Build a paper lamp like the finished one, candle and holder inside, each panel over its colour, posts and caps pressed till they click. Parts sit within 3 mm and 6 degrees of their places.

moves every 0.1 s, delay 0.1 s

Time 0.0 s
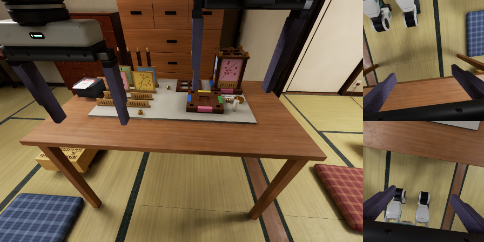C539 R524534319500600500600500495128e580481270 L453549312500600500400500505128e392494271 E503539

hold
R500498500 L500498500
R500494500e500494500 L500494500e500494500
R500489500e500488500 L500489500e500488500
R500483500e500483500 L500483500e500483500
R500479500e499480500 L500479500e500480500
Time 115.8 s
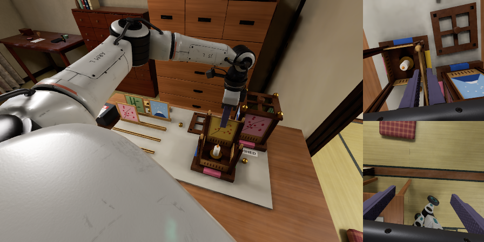C545 R658532184500600500462500408128e598498153 L543609359501600499533501595015e470529347 E546545

L493455503500508500509
L481462507500517500500
L469475511500526500500
L463489514500530500500
L461499515500531500500
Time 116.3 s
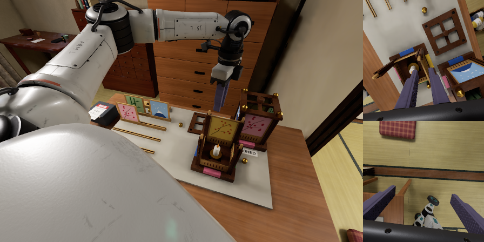C545 R658532184500600500462500408128e598498153 L533590363501600499560500580024e461522347 E546545

L461505515500531500500
L462507515500531500500
L461509515500531500500e468505497
L461510514501531500500
L462510514501531500500
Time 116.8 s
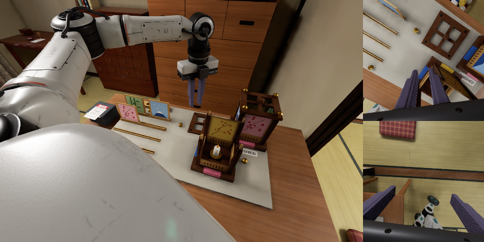C545 R658532184500600500462500408128e598498153 L511594371501600499594499533024e442526347 E546545

L461510515500531501500
L461509515500531501500
L462509515500531500500
L462509514500532500500
L461509515501532500500
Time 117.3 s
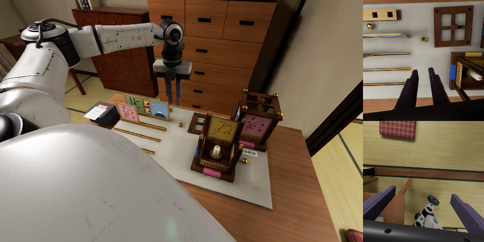C545 R658532184500600500462500408128e598498153 L490599379501600499597499475024e426530343 E546545

L461509515501531500500
L462509514500531500500
L462509514500531501500
L462509515500531501500
L462510514500531500500
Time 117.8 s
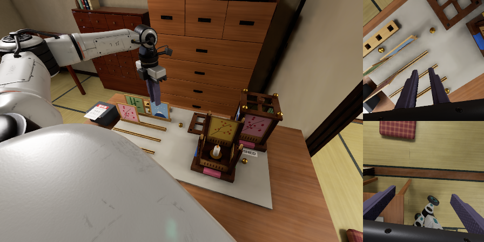C545 R658532184500600500462500408128e598498153 L469604387500600499566500425024e414534337 E546545

L461510514500531500500
L461509515501532500500
L462509515501532500500
L462509514500531500500
L461509515500531500500
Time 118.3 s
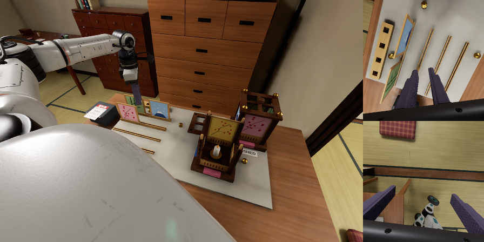C545 R658532184500600500462500408128e598498153 L447609395501600500513500401024e407536333 E546545

L460510516500530500500
L460511515501526501500
L471513511501516501500
L484513506500507500500
L494509502
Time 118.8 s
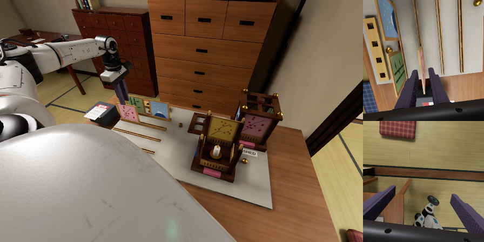C545 R658532184500600500462500408128e598498153 L429616402501600499470500405024e406537332 E546545

hold
L500500500
hold
L500502501
L501512501
L502524501501500501500
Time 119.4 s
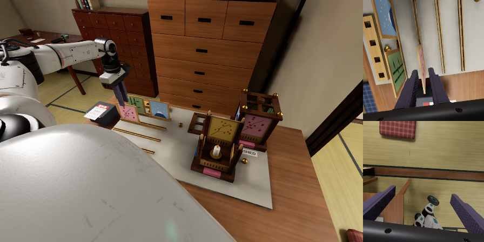C545 R658532184500600500462500408128e598498153 L428618403500600499469500405024e406537332 E546545

L501527501
L501524501501499500476
L500515500
L500506500
hold
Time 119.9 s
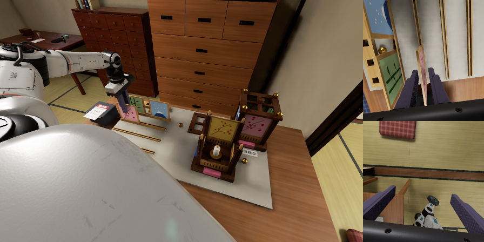C545 R658532184500600500462500408128e598498153 L428629403500600501470500405016e409538334 E546545

hold
hold
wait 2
L500487500
L500473500
L502461499
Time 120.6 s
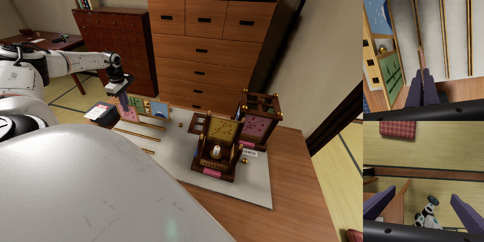C545 R658532184500600500462500408128e598498153 L428628403499600501470500405003e408538333 E546545

L506455496
L515456489
L524460482499501500500
L533468476
L538476472499500499500
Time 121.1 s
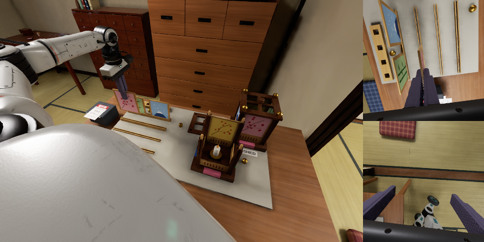C545 R658532184500600500462500408128e598498153 L434605398500600501469501405003e403536329 E546545

L541482471
L543485470
L544487469498501499500
L543487469
L543487469499500499500
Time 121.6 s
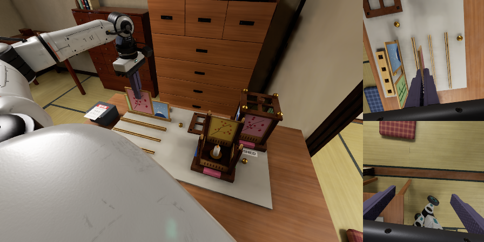C545 R658532184500600500462500408128e598498153 L457594382501600501469501405003e403536329 E546545

L543487469
L543487470499500498500
Re500500500 L543487470e519492513
L543487470
L543486470500501499500
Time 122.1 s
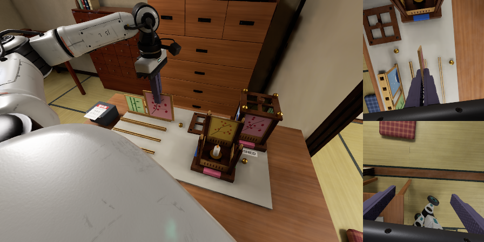C545 R658532184500600500462500408128e598498153 L480587365502600500469501405003e411533336 E546545

L542487469
L542487470
L543487470499500499500
L543487470e536485511
L543486470
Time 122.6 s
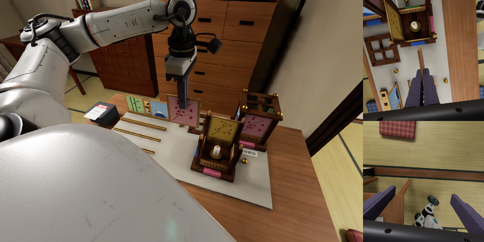C545 R658532184500600500462500408128e598498153 L504579349503600500468501405003e429528344 E546545

L543486470499501498500
L542487470
L540489472500500499500
L530495479
L518502487
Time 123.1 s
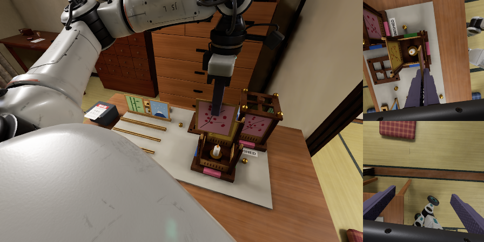C545 R658532184500600500462500408128e598498153 L527572332504600499468500405003e452520347 E546545

L508504495
hold
hold
hold
L499506499
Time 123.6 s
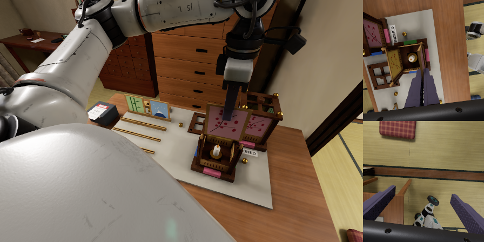C545 R658532184500600500462500408128e598498153 L532573329505600499468501405003e457519347 E546545

L498512499
L498517500
L499522500
L501529499501500503500
L504535499502500505500e514508501
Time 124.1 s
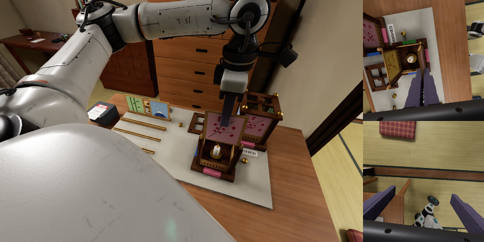C545 R658532184500600500462500408128e598498153 L532580328505600499468501405003e456523348 E546545

L503543500501500504500e512512501
L501548500e504519502
L500547500500501500500e501520502
L500541500e502516501
L500530500
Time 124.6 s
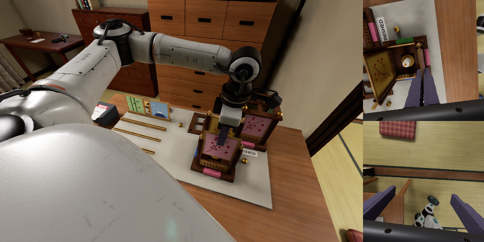C545 R658533184500600500462500408128e598498153 L533604328499600500467500406003e461531348 E546545

L500519500
L500508500
L500502500
hold
hold
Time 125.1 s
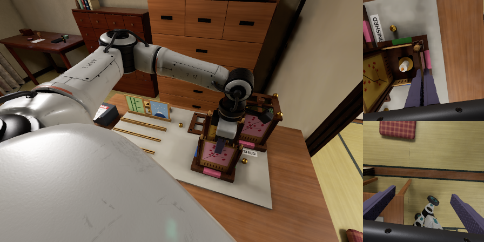C545 R658533184500600500462500408128e598498153 L533613328499600501467500406003e462535349 E546545

L500502500500500500512
hold
hold
L500501500
hold
hold
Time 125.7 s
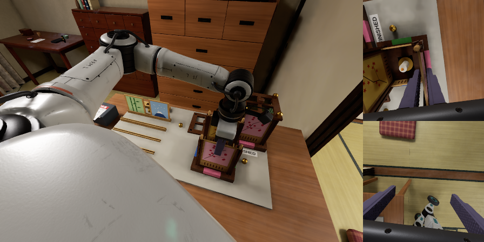C545 R658533184500600500462500408128e598498153 L533613328499600501467500406015e462535348 E546545

hold
L500487500
L500473500
L498461502
L495455507500500500509
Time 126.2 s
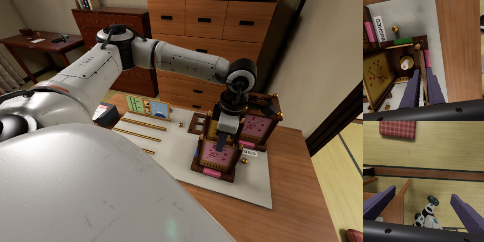C545 R658533184500600500462500408128e598498153 L533605328500600501467501406015e461533348 E546545

L486462518
L476476530
L470492537
L469504540
L469511540500499501500e467504496
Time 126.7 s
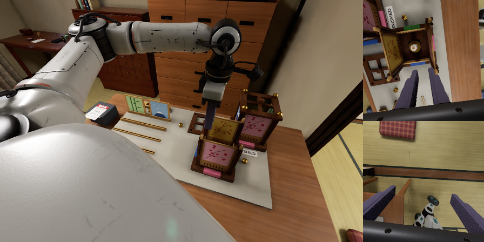C545 R658533184500600500462500408128e598498153 L522592342500600501467501406024e449528348 E546545

L469513540
L469513540500500500500
L469514539500500500500
L469514539
L470513539
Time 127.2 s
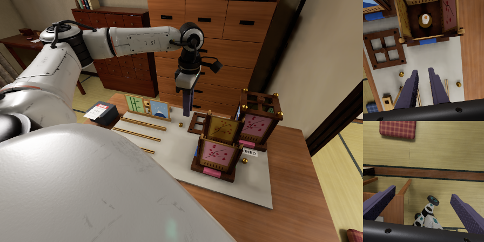C545 R658532184500600500462500408128e598498153 L504598364500600500468500405024e433531346 E546545

L469513540501499500500
L469514540
L469514539
L469513539e498500499
L470513539
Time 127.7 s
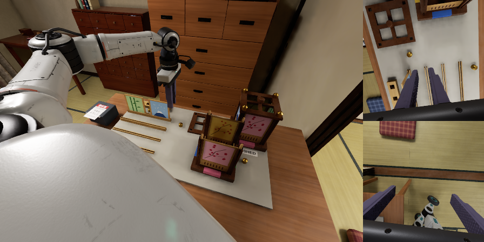C545 R658532184500600500462500408128e598498153 L487606386500600500468500405024e426535343 E546545

L470513539
L470514539500499500500
L472514537
L480515526
L490514514
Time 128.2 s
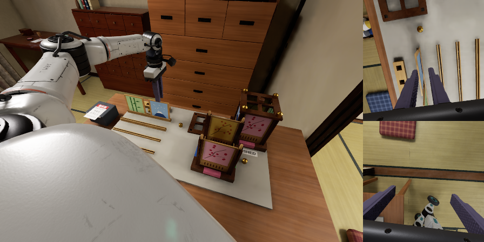C545 R658532184500600500462500408128e598498153 L471614407500600499469499405024e430537345 E546545

L497508505
L500503501
hold
L500500500
L500502500
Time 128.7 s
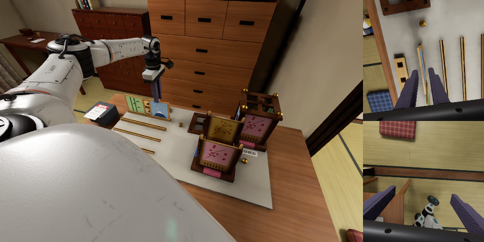C545 R658532184500600500462500408128e598498153 L470617409500600500469500405024e432538345 E546545

L500512500
L500524500
L501528501501500500500
L501525500501500500476
L500515500
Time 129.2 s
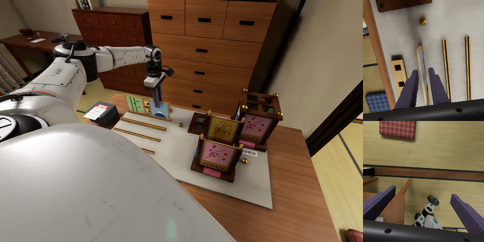C545 R658532184500600500462500408128e598498153 L470627409500600500469500405024e433541346 E546545

hold
L500501500
hold
hold
hold
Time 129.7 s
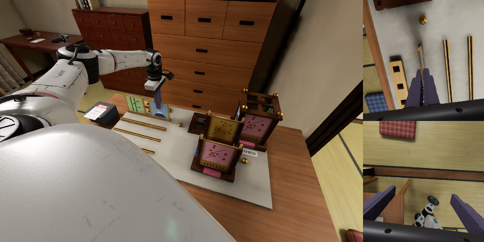C545 R658532184500600500462500408128e598498153 L470630409500600500469500405003e434542346 E546545

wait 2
L500488500
L500475500
L501464499500502500500
L503458497500505500500
L508456490500513500500
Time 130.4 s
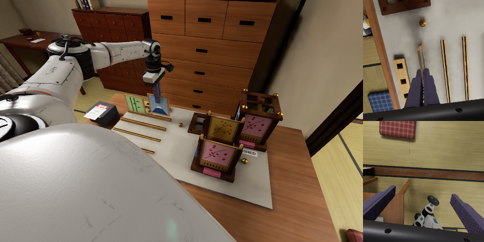C545 R658532184500600500462500408128e598498153 L470618409500600501467501406003e431539345 E546545

L515457482500521500500e491485496
L521462475500525501500e493485497
L526469470500525501500e494491497
L528475467500525500500
L529478466500526500500
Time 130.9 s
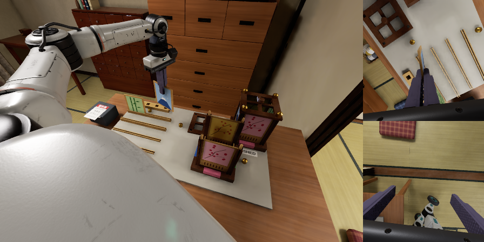C545 R658532184500600500462500408128e598498153 L480597396500600502432502427003e426532343 E546545

L531480465500526500500
L532481464500525500500
L531481464500525500500
L531481464500526501500
L531481464500526501500e515489504
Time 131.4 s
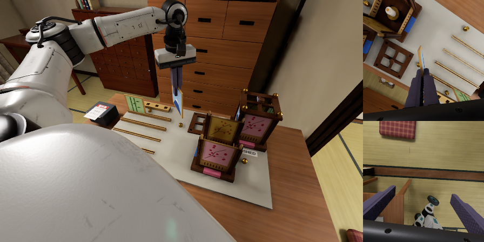C545 R658532184500600500462500408128e598498153 L497586377501600504405502468003e428530344 E546545

L531481465500525501500
L531481464501525500500
L530481464501525500500
L530480465500524501500
L529482467500521501500
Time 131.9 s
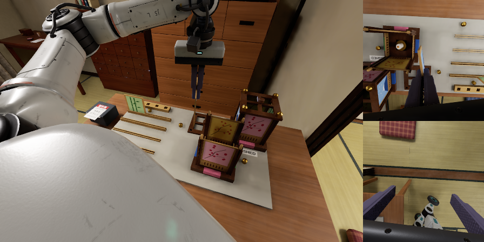C545 R658532184500600500462500408128e598498153 L514575357502600505401501516003e439525346 E546545

L522492476500513501500
L512501486500506500500
L505504494
hold
hold
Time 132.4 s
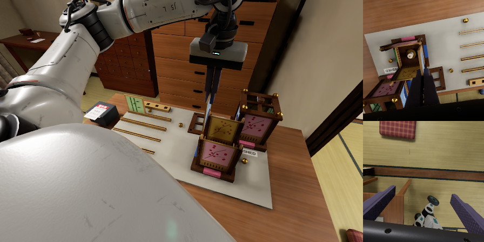C545 R658532184500600500462500408128e598498153 L522573348501600505406500533003e448522347 E546545

L500500500
hold
L500504500
L500510500
L499517500
L499523500e496504500
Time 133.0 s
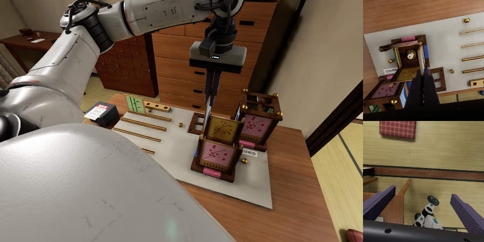C545 R658532184500600500462500408128e598498153 L522576348502600505406500533003e448523347 E546545

L501529502498500500500e499508501
L502533503495500501500e501512502
L501542503
L500549502498499500500
L500548501
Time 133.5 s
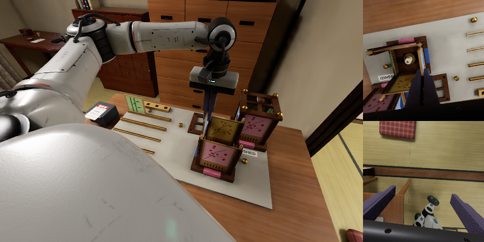C545 R658533184500600500462500408128e598498153 L523595349500600500406500533003e448529348 E546545

L500542500500500500500
L500531500
L500520500
L500509500
L500503500
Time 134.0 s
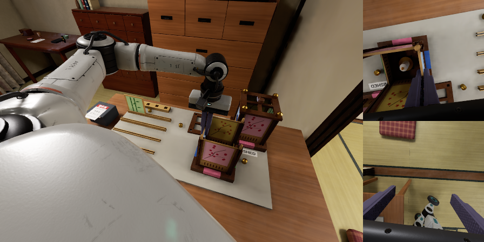C545 R658533184500600500462500408128e598498153 L523613349500600500405500533003e448536349 E546545

hold
hold
L500501500500500500512
hold
hold
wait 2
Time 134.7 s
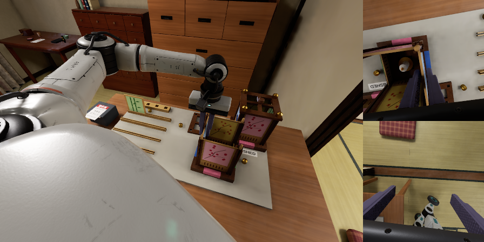C545 R658533184500600500462500408128e598498153 L523613349500600500405500533015e448537348 E546545

hold
L500487500
L500473501
L498460502500498500500
L494455504500495501509e496482499
L482462514501489502500e487483497
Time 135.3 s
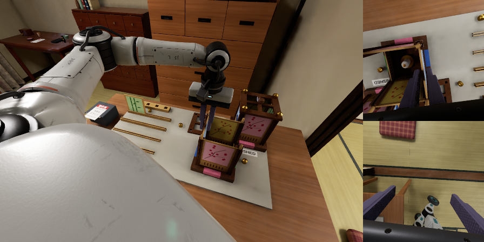C545 R658533184500600500462500408128e598498153 L522603349500600500405500532015e447533348 E546545

L470475524501483503500
L462490530501480504500
L460502532502480504500
L459510532503480504500
L460512532503479504500
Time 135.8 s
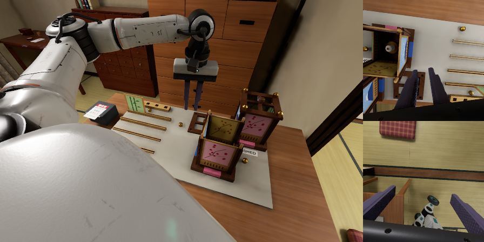C545 R658531184500600500462500408128e598498153 L506591362495600502400495501024e436529346 E546545

L460512532503479503500
L460512532503480503500
L460512532504480503500e484501494
L460513531505480504500
L460512532505480503500
